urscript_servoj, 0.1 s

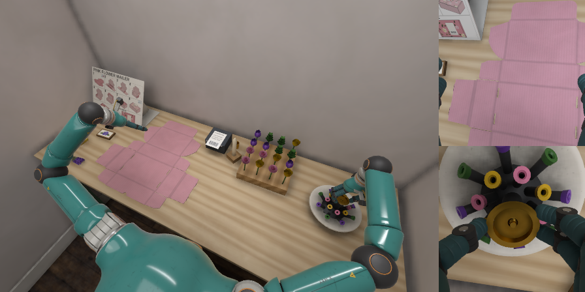R joints 115 81 -79 61 100 -97 -100, 593 -467 122, 0 1 -100, -29 96 1, 45, tips 0 -32 145, 12 30 146, -12 31 147. L joints 32 98 44 114 -98 106 -63, 457 465 302, 60 23 -77, 8 -97 -23, 126, tips 0 75 145, 12 -74 147, -12 -74 147. Torso joints 369. Base. Camera 53 -178 898, 57 29 -76, 43 -90 -2
servoj([2.0111, 1.4080, -1.3794, 1.0601, 1.7532, -1.6875, -1.7428]) # right
rq_move(165) # right
set_thumb([0.000, -0.032, 0.145]) # right
set_index([0.012, 0.030, 0.146]) # right
set_middle([-0.012, 0.031, 0.147]) # right
servoj([0.5538, 1.7120, 0.7631, 1.9845, -1.7114, 1.8463, -1.0930]) # left
rq_move(0) # left
set_thumb([0.000, 0.075, 0.145]) # left
set_index([0.012, -0.074, 0.147]) # left
set_middle([-0.012, -0.074, 0.147]) # left
set_torso([0.369])
set_base([0.000, 0.000, 0.0000])

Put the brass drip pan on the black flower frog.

servoj([2.0000, 1.4092, -1.3779, 1.0668, 1.7537, -1.6776, -1.7399]) # right
rq_move(195) # right
set_thumb([0.000, -0.027, 0.144]) # right
set_index([0.012, 0.027, 0.146]) # right
set_middle([-0.012, 0.028, 0.146]) # right
